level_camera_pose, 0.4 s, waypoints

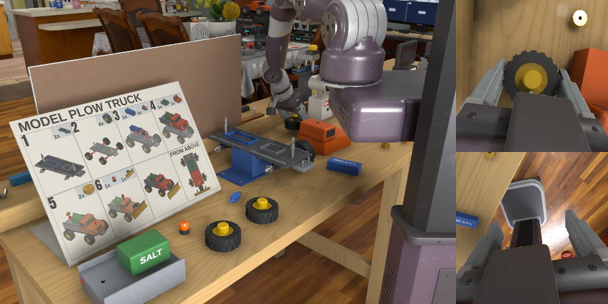R 573 309 1107, 0 100 0, 100 0 -4, 94. L 229 484 1350, 42 86 29, 64 -6 -76, 75. Base. Camera 1329, -1 40 91, 100 2 0
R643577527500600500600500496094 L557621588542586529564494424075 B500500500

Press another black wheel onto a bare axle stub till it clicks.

L556619587534589530583487446065
